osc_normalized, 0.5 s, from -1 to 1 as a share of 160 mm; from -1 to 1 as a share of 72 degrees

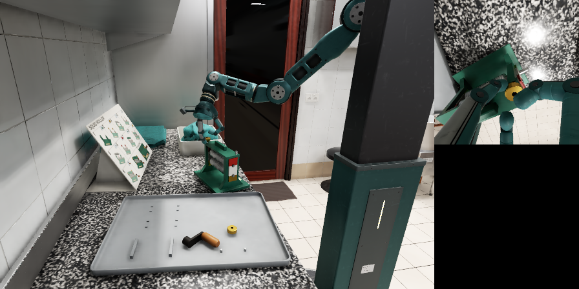R 281 476 1007, 1 1 -100, 75 -67 0, 14, tips 0 -6 156, 17 10 113, -17 10 113. Base. Camera -769 632 1358, 93 -18 -33, -19 -98 1

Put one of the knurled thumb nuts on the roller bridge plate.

[-0.006, 0.001, 0.005, 0.004, 0.006, 0.574, 0.65, 0.000, 0.014, -0.020, 0.000, 0.000, 0.000, 0.000, 0.000, 0.000, 0.000, 0.000, 0.000]
